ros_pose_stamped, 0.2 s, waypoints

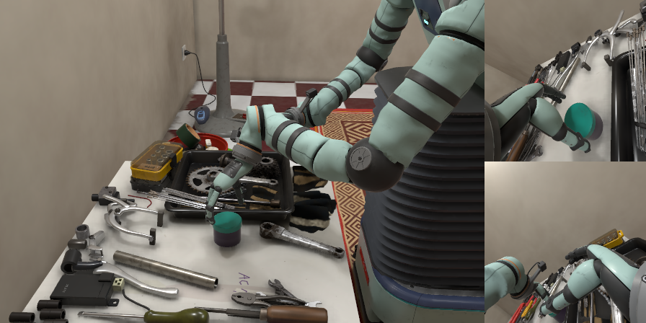R 505 -51 538, 18 98 0, 98 -18 0, 81, tips 13 -10 103, 18 89 104, 4 89 106. L 581 149 436, 0 0 -100, -64 -77 0, 81, tips 13 8 104, 18 -86 105, 4 -87 105. Camera 483 937 969, 7 -88 -46, -100 -8 0
right_pose: {position: {x: 0.5045, y: -0.0505, z: 0.5382}, orientation: {x: -0.542, y: -0.453, z: -0.542, w: 0.455}}
right_gripper: {position: 0.0806}
right_thumb: {thumb_x: 0.0127, thumb_y: -0.0104, thumb_z: 0.1030}
right_index: {index_x: 0.0178, index_y: 0.0887, index_z: 0.1040}
right_middle: {middle_x: 0.0036, middle_y: 0.0895, middle_z: 0.1056}
left_pose: {position: {x: 0.5815, y: 0.1489, z: 0.4356}, orientation: {x: 0.940, y: -0.341, z: -0.002, w: 0.001}}
left_gripper: {position: 0.0806}
left_thumb: {thumb_x: 0.0131, thumb_y: 0.0082, thumb_z: 0.1037}
left_index: {index_x: 0.0180, index_y: -0.0864, index_z: 0.1049}
left_middle: {middle_x: 0.0036, middle_y: -0.0866, middle_z: 0.1052}

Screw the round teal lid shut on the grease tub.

right_pose: {position: {x: 0.5048, y: -0.0506, z: 0.5380}, orientation: {x: -0.542, y: -0.454, z: -0.542, w: 0.454}}
right_thumb: {thumb_x: 0.0126, thumb_y: -0.0104, thumb_z: 0.1029}
right_index: {index_x: 0.0179, index_y: 0.0888, index_z: 0.1040}
right_middle: {middle_x: 0.0037, middle_y: 0.0897, middle_z: 0.1055}
left_pose: {position: {x: 0.5814, y: 0.1497, z: 0.4722}, orientation: {x: 0.940, y: -0.341, z: -0.003, w: 0.000}}
left_thumb: {thumb_x: 0.0133, thumb_y: 0.0081, thumb_z: 0.1035}
left_index: {index_x: 0.0179, index_y: -0.0855, index_z: 0.1049}
left_middle: {middle_x: 0.0037, middle_y: -0.0860, middle_z: 0.1054}
